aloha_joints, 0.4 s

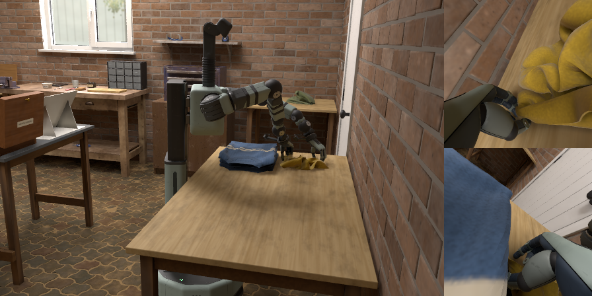R joints 111 -11 38 92 14 13 -30, 483 106 813, 0 1 -100, 71 70 1, 18, tips 13 18 105, 12 61 106, 5 36 62, -9 34 56. L joints 90 16 61 57 25 -13 -83, 650 63 811, 3 -2 -100, -69 72 -3, 11, tips 14 -31 103, 17 -54 104, 4 -55 105, -11 -51 102. Torso joints 705. Base. Camera 16 -2012 1438, 5 96 -26, 100 -5 2
[1.564, 0.281, 1.073, 0.992, 0.437, -0.219, -1.440, 0.14, 0.014, -0.031, 0.103, 0.017, -0.054, 0.104, 0.004, -0.055, 0.105, -0.011, -0.051, 0.102, 1.945, -0.193, 0.660, 1.611, 0.243, 0.234, -0.529, 0.23, 0.013, 0.018, 0.105, 0.012, 0.061, 0.106, 0.005, 0.036, 0.062, -0.009, 0.034, 0.056, 0.705, 0.000, 0.000, 0.000]

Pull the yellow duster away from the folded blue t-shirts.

[1.560, 0.280, 1.071, 0.988, 0.437, -0.221, -1.442, 0.38, 0.012, -0.017, 0.104, 0.017, -0.061, 0.105, 0.004, -0.061, 0.105, -0.011, -0.061, 0.102, 1.941, -0.193, 0.658, 1.610, 0.242, 0.235, -0.532, 0.14, 0.013, 0.022, 0.104, 0.013, 0.057, 0.106, 0.005, 0.037, 0.062, -0.008, 0.034, 0.056, 0.704, 0.000, 0.000, 0.000]
